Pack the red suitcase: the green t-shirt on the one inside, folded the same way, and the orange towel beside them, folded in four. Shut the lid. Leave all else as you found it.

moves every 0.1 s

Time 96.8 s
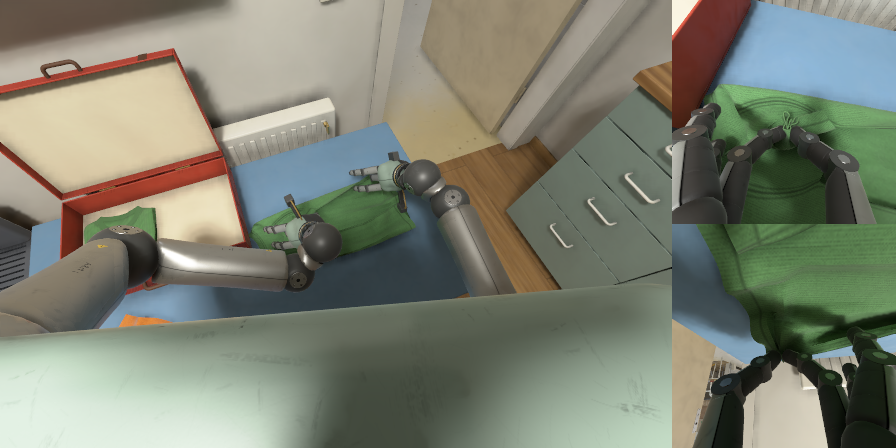C564 R537674373476576560407500464000t500487645i523577645m500505647r477578645e580631253 L480678334467577555586500552001t500515645i523423645m500497647r477423645e422609285 E495564

R505500491502500500500 L501500498
R505501490502500501500 L501501498
R504501491 L501501498
R504503492 L501501498
R503504494 L501501498
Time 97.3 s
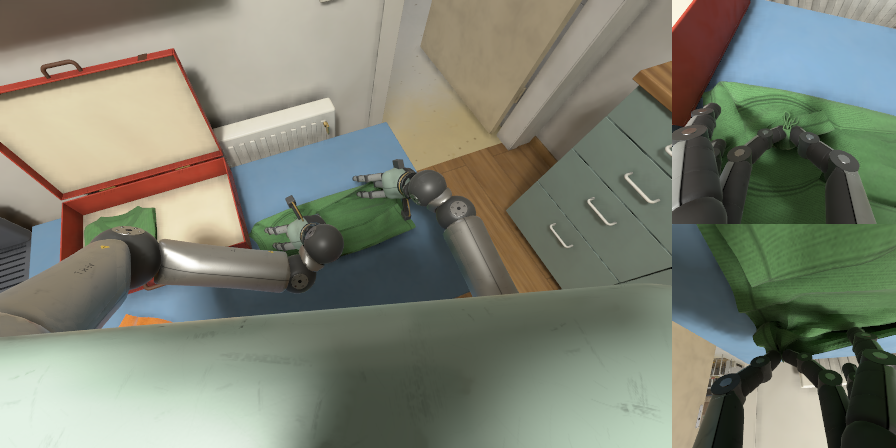C564 R539675369475574562407500464000t500487645i523577645m500505647r477578645e583631248 L480678334467577555586500552001t500515645i523423645m500497647r477423645e423610285 E495564

R503504495
R502505496 L500501499
R501505496
R501504497 L501500499
R501502498
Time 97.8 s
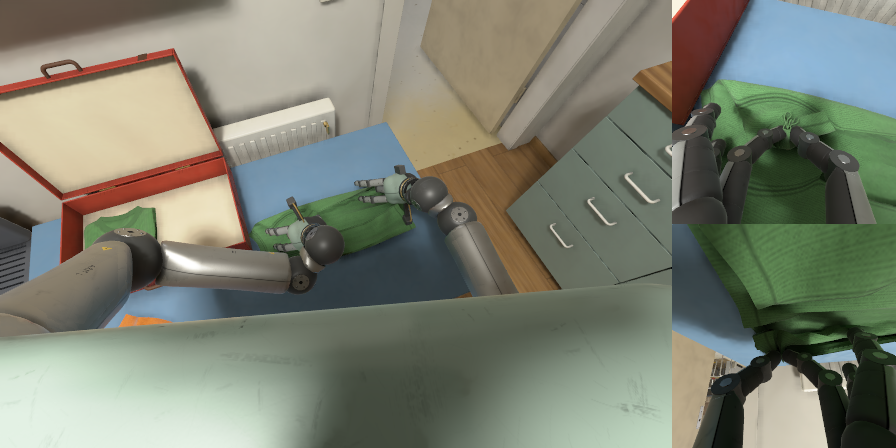C564 R540678367475574562407500464000t500487645i523577645m500505647r477578645e584631246 L481679333467577555586500552001t500515645i523423645m500497647r477423645e423610284 E495564

hold
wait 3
Rt500508496i500503499m500486492r500502499 Lt500491496i500497499m500514492r500497499
Rt500498499i500511494m500500497r500512494 Lt500500499i500488494m500499497r500489494
Rt500487500i500518490m500517499r500516491 Lt500511500i500483490m500482499r500480488
Rt500483501i500516490m500522500r500519488 Lt500515500i500479486m500476500
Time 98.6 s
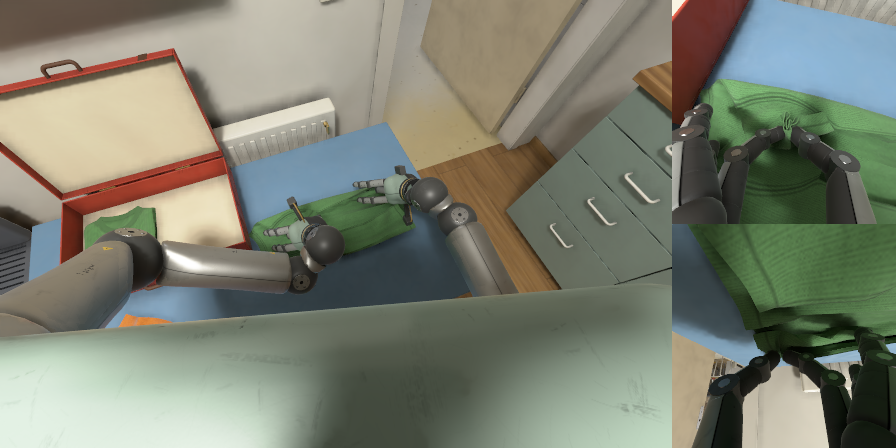C564 R540678367476574562407500464005t500485644i523587640m500508645r477587640e584631246 L481679333467577555586500552006t500516644i523413641m500493646r477413640e424610284 E495564

Rt500485501i500513491m500521501r500515489 Lt500515501m500477501r500488491
Ri500510492m500511500r500509493 Lt500509500i500491493m500488500r500492493
Rt500496500r500505496 Lt500504500
Rm500501500 Lm500499500r500496497
hold
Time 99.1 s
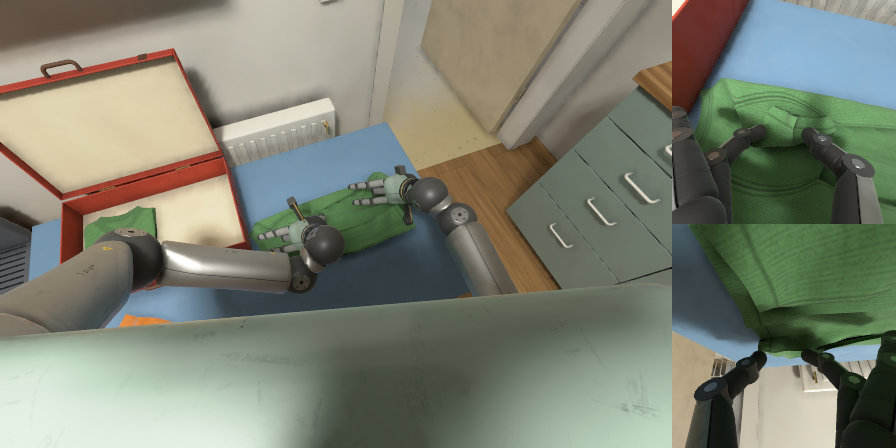C564 R540678367476574562407500464040t500471645i523602629m500528646r477603629e584631246 L481679333467577555586500552040t500530645i523397629m500472646r477397629e424610284 E495564

hold
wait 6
R499497499 L499497499
R499494499498500499500 L499492499499500499500
R499491500496500498500 L499488500497501498500
R499489501494500498500 L499485500496502498500
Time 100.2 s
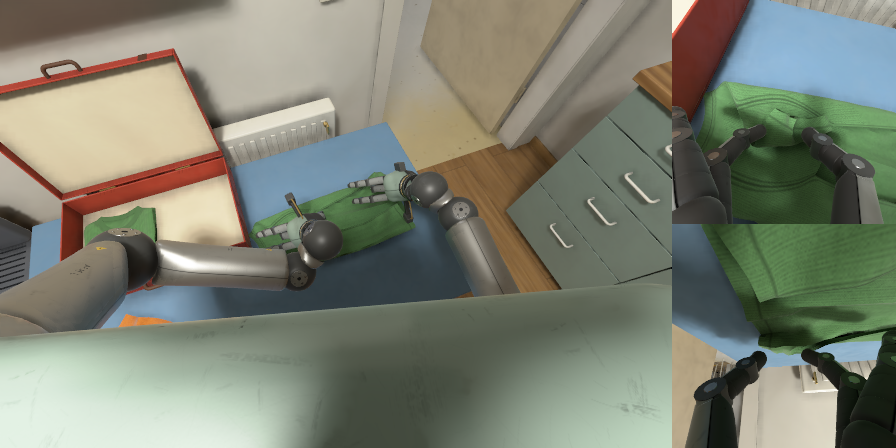C564 R540676367477577559407500464040t500471645i523602629m500528646r477603629e583631247 L480676334469579553586500551040t500530645i523397629m500472646r477397629e422610284 E495564

R499490501493500498500e486502514 L499486501495502497500
R499490502493500497500e484502515 L499488502494502497500
R498492502493500497500 L499491502494502497500
R498494503492500497500 L499493503494502497500
R498497504491500497500 L497495506494502497500
